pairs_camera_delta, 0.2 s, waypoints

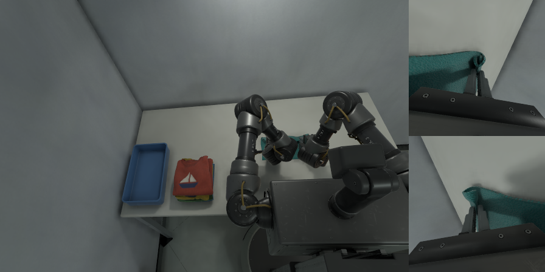R 509 21 1168, 3 -32 95, 9 94 31, 7. L 349 21 1193, 20 -31 93, -8 -95 -30, 6. Base. Camera 1074, -14 -55 -83

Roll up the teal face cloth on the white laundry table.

R: position x=+1 y=+0 z=-1 rotation rx=-0.6 ry=-1.3 rz=+2.5 grip=+1 | L: position x=+0 y=+0 z=+0 rotation rx=-0.2 ry=+0.1 rz=-0.7 grip=-2 | base forward=+0 left=+0 turn_left=+0.0
